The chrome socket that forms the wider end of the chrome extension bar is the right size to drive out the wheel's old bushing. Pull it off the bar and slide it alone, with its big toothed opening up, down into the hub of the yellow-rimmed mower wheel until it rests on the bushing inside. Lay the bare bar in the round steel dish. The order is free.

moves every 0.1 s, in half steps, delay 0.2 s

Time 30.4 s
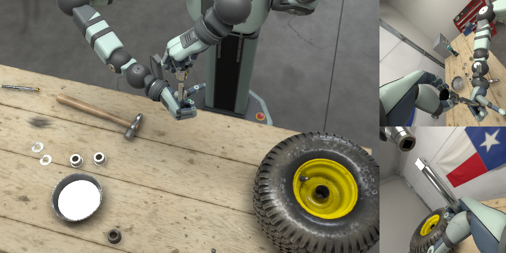C561 R503747399600506498499500400046t506475596i517534555m505534554r492529552e414730479 L491704401494600499597506523024t513480604i520444605m505441605r492464547e569681451

L604536455501474498500
L610540451501472498500
L609544453503472499500
L607548452503472499500
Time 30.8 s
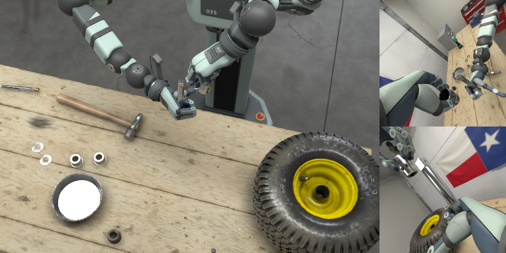C561 R503747399600507499499500400046t506475596i517534555m505534554r492529552e414730479 L510712392495600499591505540024t513480604i520444605m505441605r492464547e586683448

L607550452501474498500
L605552453501474498500
L605556453501474498500
L604560455501474498500
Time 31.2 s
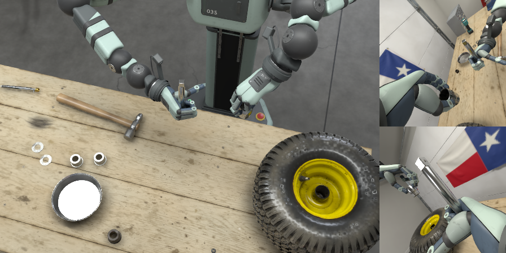C561 R503747399600507498499500400046t506475596i517534555m505534554r492529552e414730479 L530721382495600500583504556024t513480604i520444605m505441605r492464547e597687447

L600562456501476498500
L597566457501476498500e537540485
L594568458501478498500e533542484
L593574460501478498500e531542483
